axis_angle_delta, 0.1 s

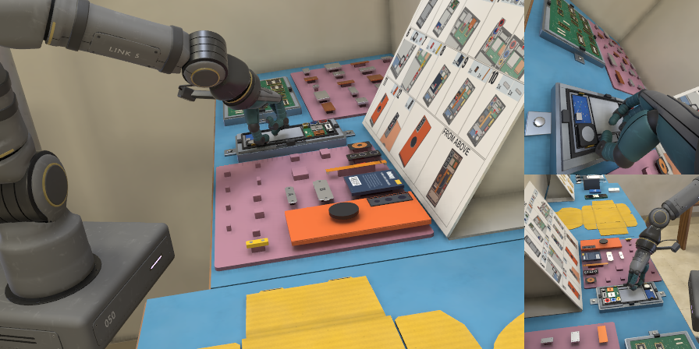R 376 241 20, 5 13 -99, 41 90 14, 5, tips 15 27 90, 15 52 92, 5 37 60. Base. Camera 667 -633 352, -32 86 -39, 95 28 -14

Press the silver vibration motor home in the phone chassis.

position: 0.0 -0.1 -0.5; rotation: 0.67 -0.74 0.00 0.5; gripper: 0.5; thumb: 0.0 0.0 0.0; index: 0.0 0.0 0.0; middle: 0.0 0.0 0.2
base: 0.0 0.0 0.0
